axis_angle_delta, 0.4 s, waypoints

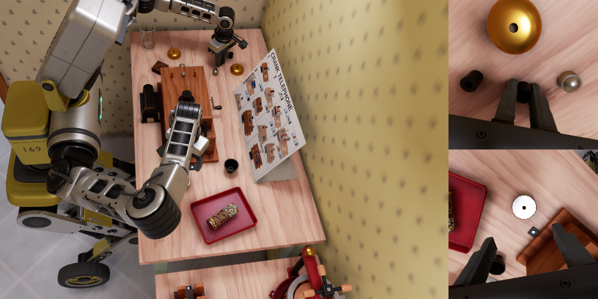R 337 -122 881, 0 1 -100, -78 62 1, 75. L 524 401 753, 0 0 -100, -78 -62 0, 17. Base. Camera 260 -723 1844, 17 54 -83, 98 -15 10

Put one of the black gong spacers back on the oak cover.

left position: -0.1 0.0 2.0; rotation: 0.02 0.02 1.00 0.5; gripper: 0.0
base: 0.0 0.0 0.0
